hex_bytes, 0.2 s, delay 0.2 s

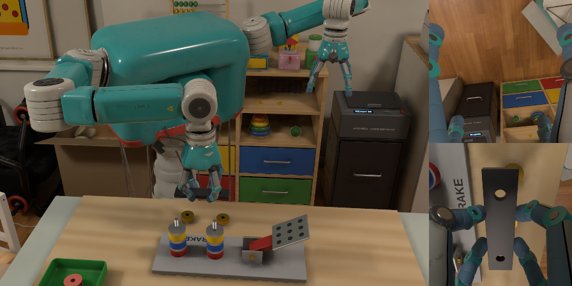R -36 583 807, -1 100 0, 77 0 63, 38, tips 0 -26 122, 25 0 122, 0 26 122, -26 0 122. L 311 502 1196, 0 100 0, -86 0 -52, 126, tips 0 73 123, 73 0 123, 0 -73 123, -73 0 123. Camera 684, -1 50 87, 100 2 0

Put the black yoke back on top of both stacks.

7406E772F800800800D03800800800800800800800800800800800800800800800800800800000800800800800800800800800800800800800
